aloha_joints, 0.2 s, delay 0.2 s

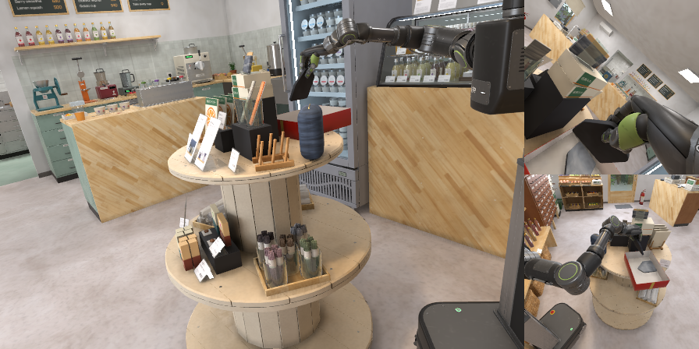R joints 150 83 42 100 52 59 -125, 563 -429 1123, 34 -20 -92, 79 -47 40, 5, tips 16 39 113, 24 61 112, 7 59 115, -11 58 110, -28 58 99. Torso joints 788. Camera 531 967 1230, 16 -93 -34, -98 -13 -12
[2.621, 1.447, 0.732, 1.740, 0.906, 1.036, -2.190, 0.06, 0.016, 0.039, 0.113, 0.024, 0.061, 0.112, 0.007, 0.059, 0.115, -0.011, 0.058, 0.110, -0.028, 0.058, 0.099, 0.788]

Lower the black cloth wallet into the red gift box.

[2.551, 1.514, 0.656, 1.606, 0.686, 0.926, -2.047, 0.00, 0.018, 0.054, 0.107, 0.024, 0.057, 0.111, 0.006, 0.051, 0.111, -0.011, 0.057, 0.110, -0.028, 0.058, 0.099, 0.788]
